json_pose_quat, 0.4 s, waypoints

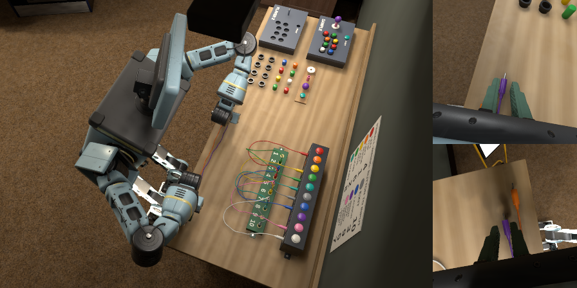R 337 -244 33, 1 -37 -93, -100 -3 0, 20. L 335 294 35, 1 63 -78, 100 -1 1, 20. Base. Camera 612 -593 1396, -18 45 -87, 93 36 -1
{"right": {"position": [0.337, -0.244, 0.033], "rotation": [0.133, 0.703, -0.685, 0.137], "gripper": 0.020}, "left": {"position": [0.335, 0.294, 0.035], "rotation": [0.230, -0.668, -0.667, -0.239], "gripper": 0.020}, "base": [0.000, 0.000, 0.000]}

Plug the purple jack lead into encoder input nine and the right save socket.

{"right": {"position": [0.336, -0.244, 0.014], "rotation": [0.132, 0.706, -0.682, 0.137]}, "left": {"position": [0.334, 0.294, 0.015], "rotation": [0.229, -0.665, -0.670, -0.238]}}
